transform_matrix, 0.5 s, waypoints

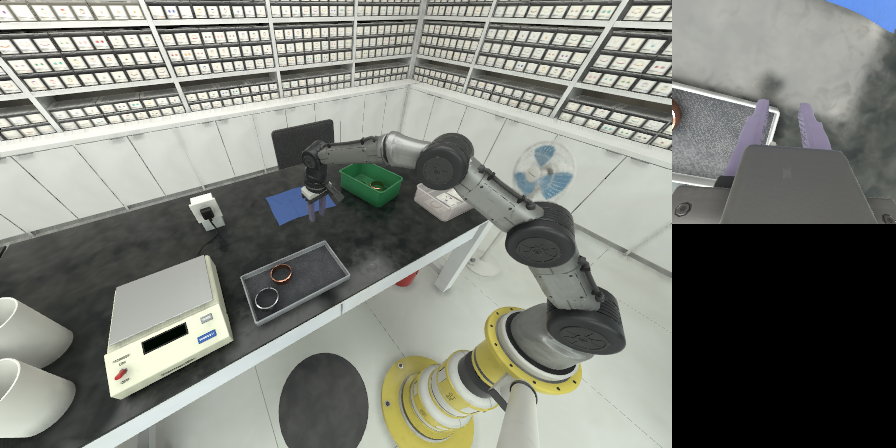R 581 233 917, 20 -4 -98, 19 -98 8, 30. Camera 71 458 1410, 62 -36 -69, -51 -86 0
matrix: 0.962 0.189 0.198 0.581 0.200 -0.979 -0.040 0.233 0.187 0.079 -0.979 0.917; gripper: 0.030

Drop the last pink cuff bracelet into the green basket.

matrix: 0.984 0.178 0.027 0.514 0.179 -0.984 -0.006 0.356 0.026 0.011 -1.000 0.895
